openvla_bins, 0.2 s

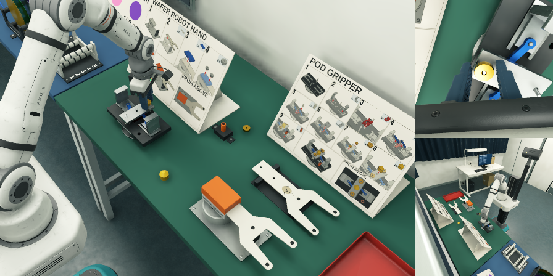R -196 -118 1485, 1 66 76, -31 72 -62, 31. Base. Camera 1142, 0 -65 -76

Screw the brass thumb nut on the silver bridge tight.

128 128 128 128 72 65 72 128 128 128
